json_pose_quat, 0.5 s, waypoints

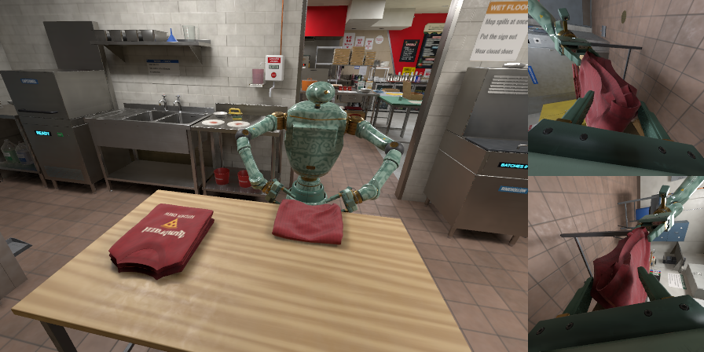R 595 -102 799, 23 88 -41, -7 43 90, 74. L 596 110 797, 23 -87 -43, 8 46 -89, 75. Base. Camera 1670 -41 1467, -89 -16 -43, -19 98 2
{"right": {"position": [0.595, -0.102, 0.799], "rotation": [0.118, 0.032, 0.838, 0.531], "gripper": 0.074}, "left": {"position": [0.596, 0.110, 0.797], "rotation": [0.119, -0.026, 0.845, -0.521], "gripper": 0.075}, "base": [0.000, 0.000, 0.000]}

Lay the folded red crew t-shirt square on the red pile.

{"right": {"position": [0.597, -0.102, 0.807], "rotation": [0.106, 0.030, 0.828, 0.549], "gripper": 0.050}, "left": {"position": [0.598, 0.111, 0.805], "rotation": [0.107, -0.024, 0.835, -0.539], "gripper": 0.049}, "base": [-0.001, 0.000, 0.000]}
